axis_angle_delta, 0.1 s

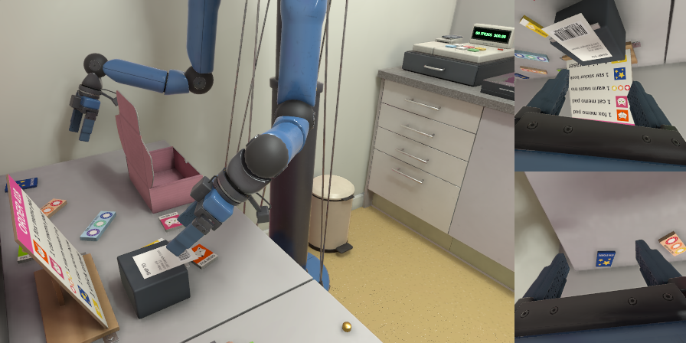R 478 -380 131, 42 0 -91, 0 100 0, 94. L 505 346 165, 57 -43 -71, 64 76 6, 83. Base. Camera 769 899 608, -56 -69 -46, -78 63 0

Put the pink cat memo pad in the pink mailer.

left position: -2.1 -5.8 -2.0; rotation: 0.28 0.16 -0.95 13.2
base: 0.0 0.0 0.0
